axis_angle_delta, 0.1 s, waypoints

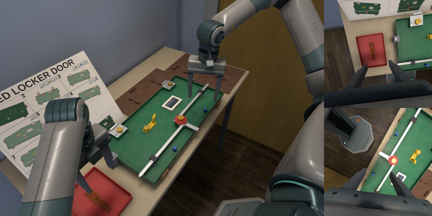R 478 -84 142, 1 1 -100, 90 44 1, 90. L 525 398 128, 0 0 -100, 9 -100 0, 80. Camera 166 491 686, 50 -53 -69, -76 -65 -5

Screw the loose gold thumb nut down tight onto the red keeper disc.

right position: -2.9 -4.2 2.8; rotation: -0.03 0.03 1.00 16.3
left position: 0.1 0.1 0.0; rotation: 0.22 -0.97 0.14 0.2
